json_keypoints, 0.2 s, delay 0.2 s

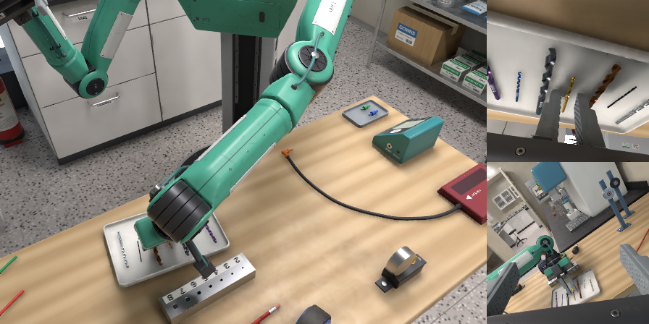R 536 -330 317, 83 56 -7, 49 -78 -39, 110. L 718 -14 20, -40 -33 -85, 65 -76 -1, 16. Camera 1187 216 684, -72 -13 -69, -19 98 2
{"right": {"points": [436.6, -396.4, 325.2, 504.0, -278.9, 341.9, 567.8, -380.3, 291.5]}, "left": {"points": [766.4, 26.5, 121.8, 729.6, -27.3, 19.4, 706.5, 0.0, 19.6]}}

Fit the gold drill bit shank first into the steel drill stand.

{"right": {"points": [436.5, -396.5, 325.2, 503.9, -279.0, 341.8, 567.8, -380.4, 291.5]}, "left": {"points": [766.6, 26.9, 121.4, 724.8, -21.0, 19.1, 711.9, -5.7, 19.2]}}
